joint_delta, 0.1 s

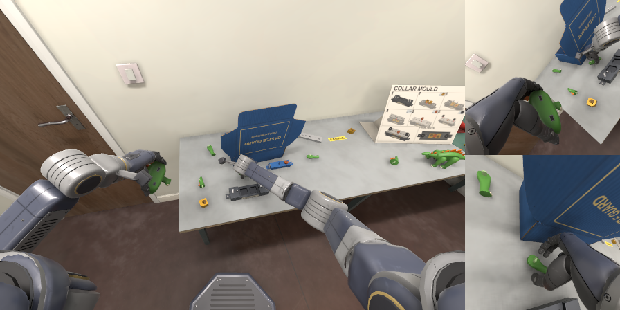R joints 5 48 -71 48 10 -58 73, 621 -60 809, 0 0 -100, 96 -27 0, 43, tips 15 17 125, 24 76 126, 6 76 126, -10 40 66, -21 39 60. L joints 84 65 -81 130 54 -76 29, 413 249 1082, 9 -2 -100, -98 18 -9, 95, tips 15 11 123, 21 -100 126, 4 -98 127, -13 -100 123, -28 -97 106. Torso joints 670. Base. Head 0 49. Camera 112 1 1528, 66 0 -75, 0 -100 0

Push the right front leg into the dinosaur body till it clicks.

R491495502478493520507499t500499500r500500500l500500500 L500501501501500500501485t498471504i500511502m501512500r500505501l500500500 B500500500 E501500
